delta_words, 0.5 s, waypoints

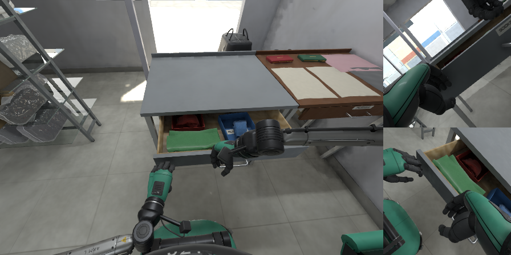R 103 450 187, -3 94 -33, -46 28 84, 25, tips 15 27 124, 21 66 125, 4 67 125, -13 67 122, -28 69 109. L -76 536 200, 7 81 58, -9 59 -80, 24, tips 15 -27 124, 21 -67 125, 4 -66 126, -12 -66 122, -28 -69 109. Base. Head -5 42. Camera 1268, 1 77 63, 100 -1 0

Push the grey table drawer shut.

R right 0 close 1t500499500i500500500m500500500r500500500l500500500 L left 2 down 8 away 8 tipaway 4 tipright 1t500500500i500500500m500499500r500500500l500501500 B500500500 E500501
